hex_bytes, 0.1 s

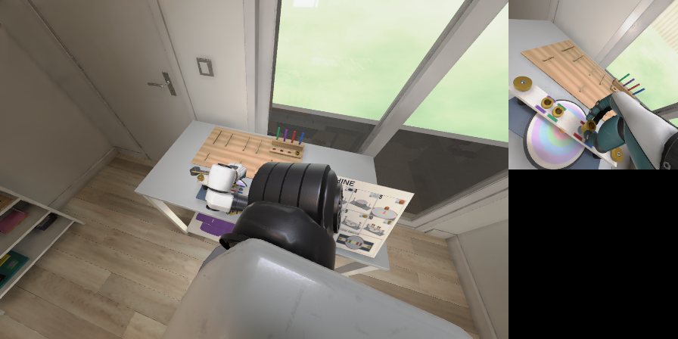R -89 605 388, 0 100 1, 21 -1 98, 16, tips 15 30 124, 24 61 126, 7 61 125, -10 42 56, -22 42 51. Base. Head -67 53. Camera 1549, 0 80 60, 100 0 0

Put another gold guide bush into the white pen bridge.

8008028088178007FCFD6800800800800800800800800800800800800800800800800800800800800
